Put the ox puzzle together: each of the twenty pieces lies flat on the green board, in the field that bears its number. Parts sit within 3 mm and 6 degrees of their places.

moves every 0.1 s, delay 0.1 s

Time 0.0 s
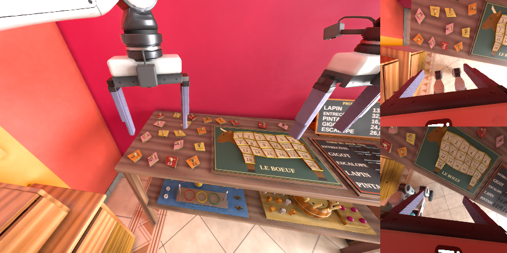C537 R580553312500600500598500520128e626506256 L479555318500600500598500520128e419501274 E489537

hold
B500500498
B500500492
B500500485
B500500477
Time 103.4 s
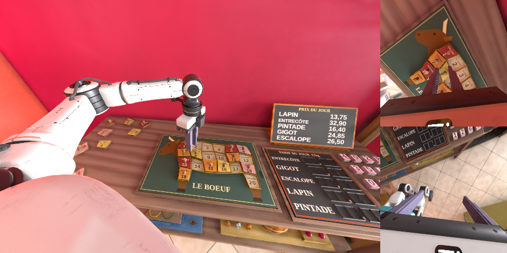C538 R616553226500600500581500441128e606506154 L499603347500600500551500586029e425541333 E536538

L454498522500498500500e465497486
L452500523e467497484
L452500523500498500500e470498483
L452501523
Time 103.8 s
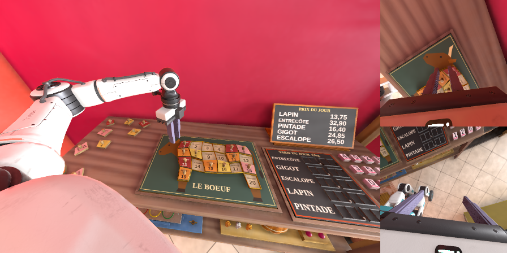C538 R616553226500600500581500441128e606506154 L480602356501600500549500587029e410540327 E536538

L453501523501498501500
L453500523501498501500
L452500524500498501500
L452502524500498500500
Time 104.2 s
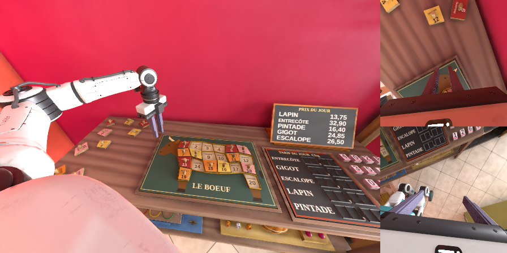C538 R616553226500600500581500441128e606506154 L462602365500600500547499589029e400540320 E536538

L453504523500498500500
L453506523
L454508522501498501500
L460509519
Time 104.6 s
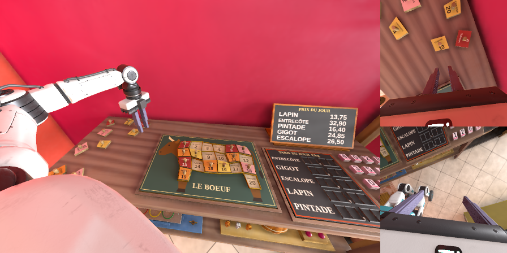C538 R616553226500600500581500441128e606506154 L438604376501600500544500590029e394540315 E536538

L467509516
L478507511500499500500
L487505506
L495502503
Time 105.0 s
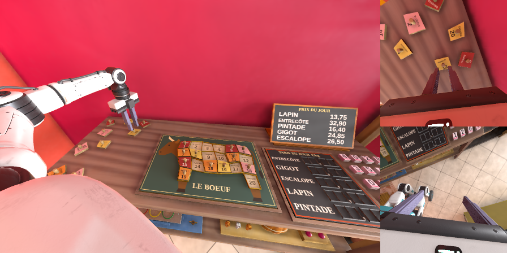C538 R616553226500600500581500441128e606506154 L424607383501600500543500590029e393541314 E536538

L499500501501500501500
hold
L500500500
L500501501
